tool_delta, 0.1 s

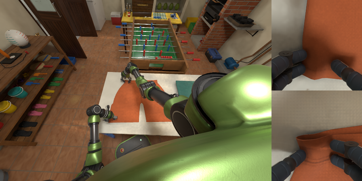R -98 821 642, 1 100 0, 100 -1 -4, 34, tips 0 -24 146, 12 27 146, -12 27 146. L -212 821 217, -3 100 0, 100 3 5, 34, tips 0 29 145, 12 -22 147, -12 -23 146. Base. Head -26 57. Camera 839, 1 84 54, 100 -1 0

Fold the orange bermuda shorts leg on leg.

R500503505501500500491t500505500i500497500m500496500 L499503504502500500497t500503501i500505500m500505500 B500500500
